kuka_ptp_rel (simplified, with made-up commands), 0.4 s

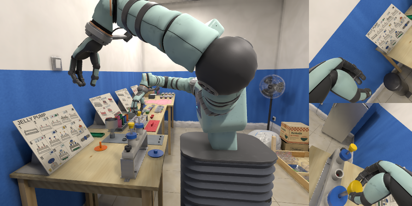R joints 81 65 -58 125 104 -71 41, 415 -74 254, 0 0 -100, 50 87 0, 24, tips 13 21 105, 18 57 105, 4 57 105. L joints 73 103 -30 105 132 -102 55, 436 390 446, 1 0 -100, -100 9 -1, 20, tips 12 -23 104, 17 -56 106, 3 -55 105. Torso joints 257. Base. Camera 190 802 467, 15 -97 -18, -99 -15 -2

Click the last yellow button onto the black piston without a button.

R: PTP_REL {A1 -0.18, A2 0.16, A3 0.04, A4 0.08, A5 -0.03, A6 0.09, A7 -0.16}
R: GRIP(9.2)
L: PTP_REL {A1 -0.03, A2 0.03, A3 0.00, A4 -0.01, A5 0.01, A6 0.05, A7 -0.05}
